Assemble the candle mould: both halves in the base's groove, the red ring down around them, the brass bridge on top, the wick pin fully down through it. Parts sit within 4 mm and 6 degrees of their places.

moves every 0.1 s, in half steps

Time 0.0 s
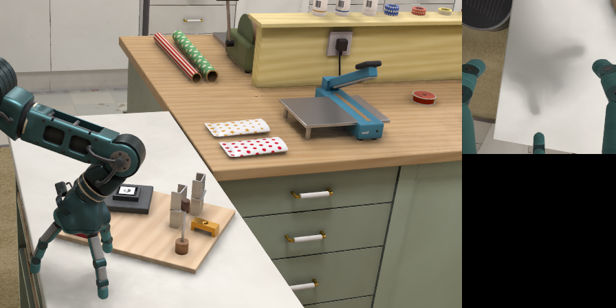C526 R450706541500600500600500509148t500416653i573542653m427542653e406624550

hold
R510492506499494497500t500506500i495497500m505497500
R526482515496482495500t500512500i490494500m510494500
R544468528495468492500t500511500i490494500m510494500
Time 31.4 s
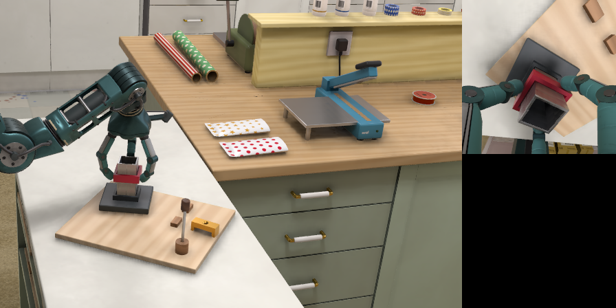C526 R460699628500600497500497400060t500468650i536521652m464521652e406668584

Rt500497500i501501500m499501500
Rt500487501i507504500m493504500
Rt500486501i510506500m491505500
Rt500489502i507504501m494504501
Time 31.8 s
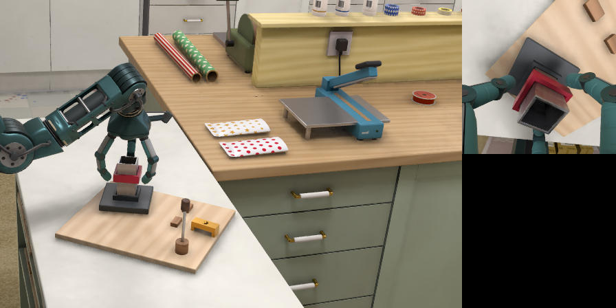C526 R460699628500600497500497400080t500455651i543525652m458524652e406668584

Rt500494501i502501500m498501500
R500498500t500499500i498499500m502499500
R500482500t500503500
R501462498t500507500i493496500m507496500
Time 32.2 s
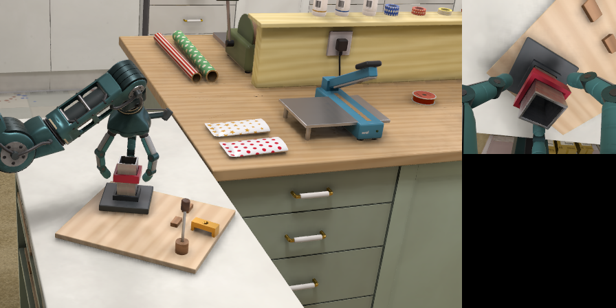C526 R460696628500600497500497400079t500454652i543525652m458524652e406668584

R504446498502502501500t500500501i499500500m501500500
R510436494503506502500i499500500
R537444485506514501500
R566460471510522503500
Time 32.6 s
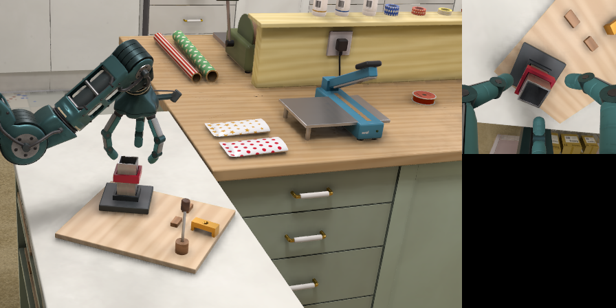C526 R465684625499600501493501400078t500453653i541524652m459524652e412663585

R582492460512526503500
R588522457513524498500
R585540457512520495500
R583544458510520494500
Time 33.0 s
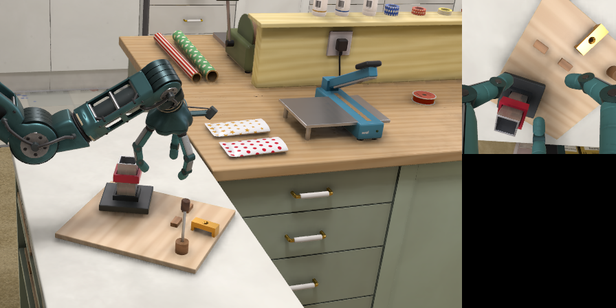C526 R484689616500599510475510404078t500453653i541524652m459524652e420659578

R581548457510518494500
R581550457509518493500
R577550460509518493500
R571546463509516493500
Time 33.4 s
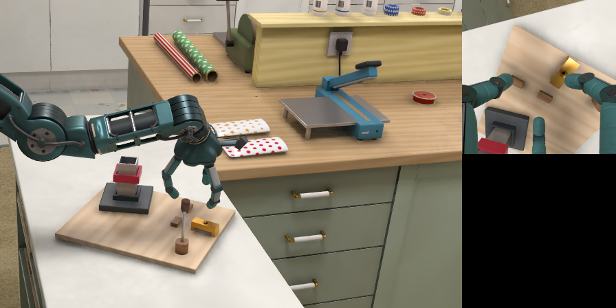C526 R501699608505598517463518409078t500453653i541524652m459524652e426654572

R550542474505510496500
R527538486502504497500
R510526494500502496500
hold
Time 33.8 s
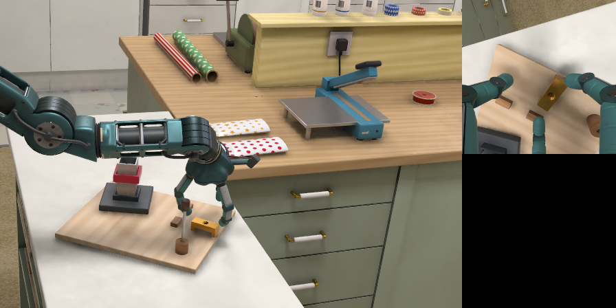C526 R507706605508598518460520410078t500453653i541524652m459524652e430649570

hold
R500500500500500500500
R500500500
R500500500
R500510500
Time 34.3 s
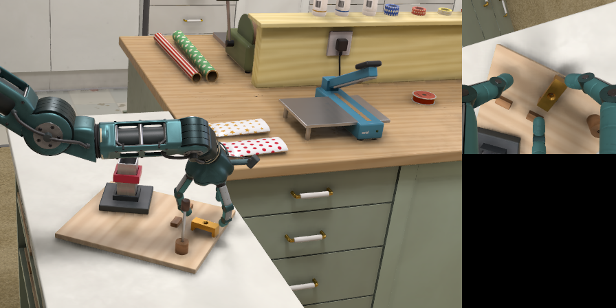C526 R507706605508598518460520411078t500453653i541524652m459524652e430649570

R500522500
R500528500
R500528500
R500518500
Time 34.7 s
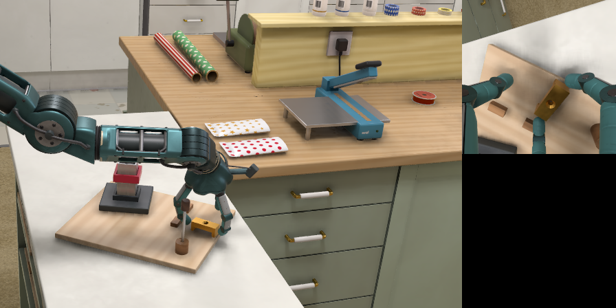C526 R507712605508598518460520410078t500453653i541524652m459524652e430648570

hold
hold
hold
Rt500505499i496498500m504498500
Rt500511499i491495500m508495500
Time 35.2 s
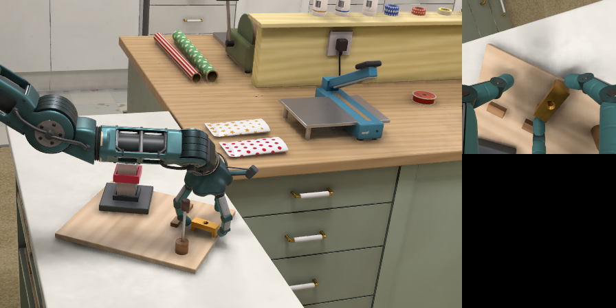C526 R507712605508598518460520411073t500456653i539523652m461523652e430648570

Rt500512499i490494500m510494500
Rt500512500i490494500m510494500
Rt500499500i498499500m502499500
Rt500501499i492496498m507496498
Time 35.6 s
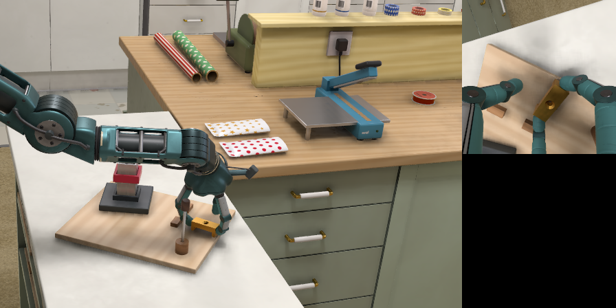C526 R507712605508598518460520411059t500467652i535520653m465520653e430648570

Rt500506497i485491495m515491495
R500498500t500512496i480488493m520489493
R500484500
R500470500i481489493
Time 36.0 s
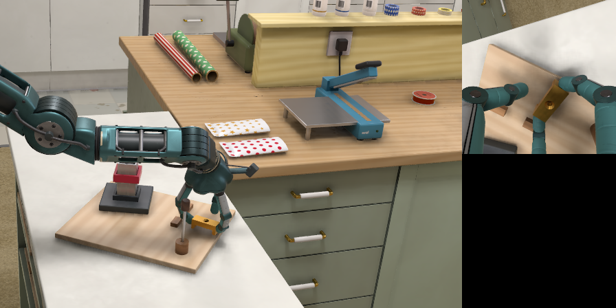C526 R507711605508598518460520411052t500475648i534519652m466520652e430649570

R500466500t500501500
R500470500
R500482500
hold
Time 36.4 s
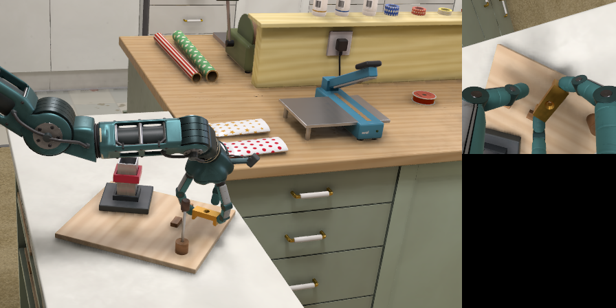C526 R507705605508598518460520411051t500476648i533519652m466520652e429650570

hold
hold
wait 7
R485486510500496500500
R468472518500492500500
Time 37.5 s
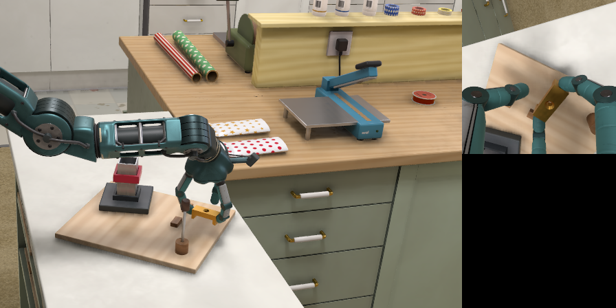C526 R506704605508598519461520410051t500476648i533519652m466520652e429651570

R452458527499488502500
R439448536499484502500
R432442541499482502500
R428442544501480503500
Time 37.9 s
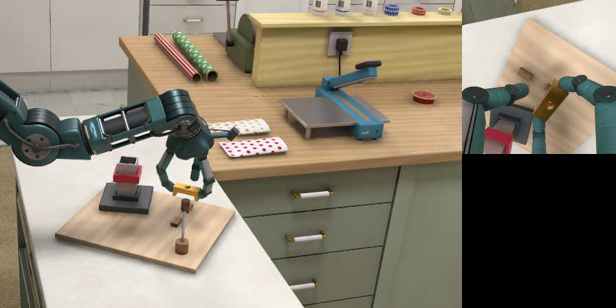C526 R493694613506598519471519406051t500476648i533519652m466520652e422658573

R425446544501478503500
R421450544501478503500
R417460546502480501500
R414472547500480500500
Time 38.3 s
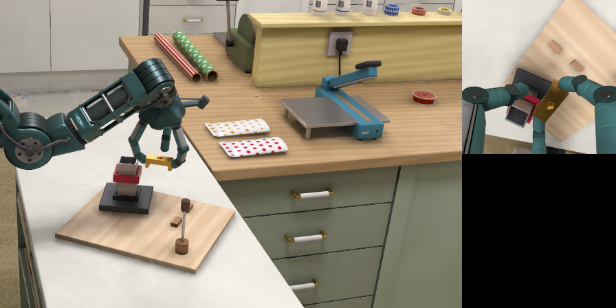C526 R476683622502598520486520403051t500476648i533519652m466520652e417662577

R416486544500480500500
R427498538500482500500
R453512525499488502500
R477522512499494502500
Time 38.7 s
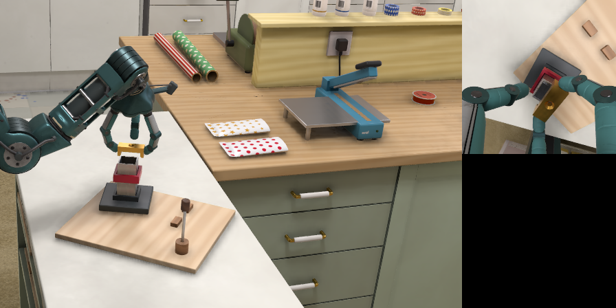C526 R461683630500598519498519402051t500476648i533519652m466520652e410666581

R491516504
hold
hold
hold
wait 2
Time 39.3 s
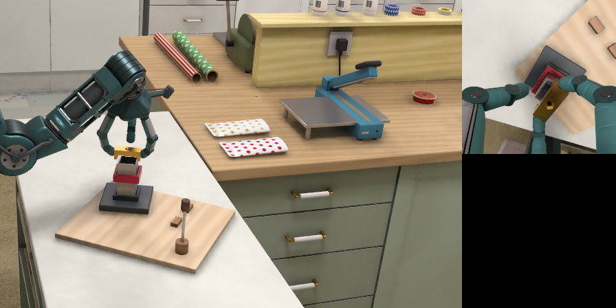C526 R459685631500598519499519402051t500476648i533519652m466520652e408667581

hold
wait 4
R502504501502498501500
R502508501
R500510500
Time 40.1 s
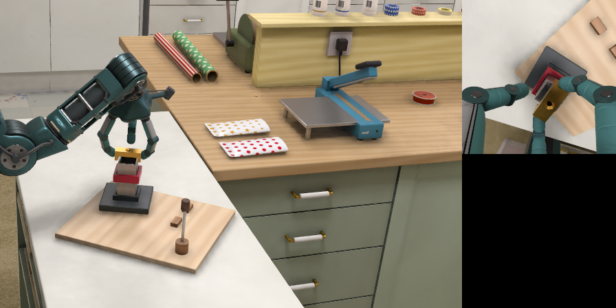C526 R460686631499598520500520402051t500476648i533519652m466520652e408667581

R500512500
R500512500
R500512500
hold
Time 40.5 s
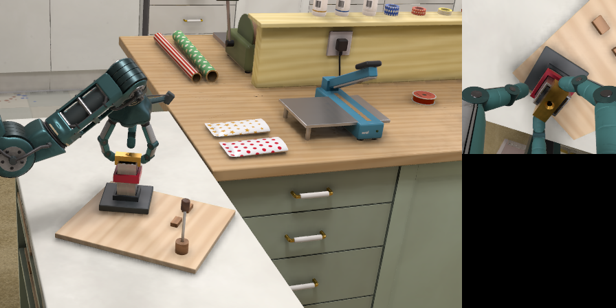C526 R460689631499598520500520402051t500476648i533519652m466520652e407668580

hold
hold
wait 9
Rt500497501i485491495m515491495
Rt500487503i496498499m505497499
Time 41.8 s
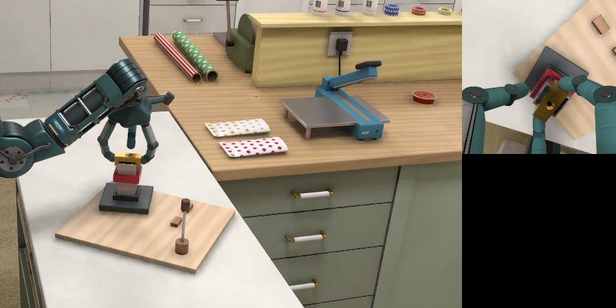C526 R460689631499598520500520402053t500474649i533519652m465520652e407668580

Rt500478504i506504500m495503500
Rt500480502i509505500m493504500
Rt500488501i509505500m492505500
Ri505503500m495503500
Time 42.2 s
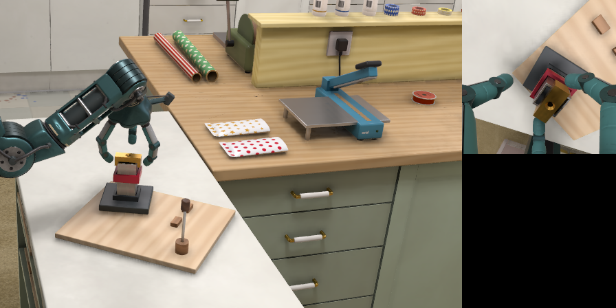C526 R460689631499598520500520402080t500452652i542524652m458524652e407668580

Ri501501500m498501500
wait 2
R500498500
R500486500e498488499
R500470500e498470499
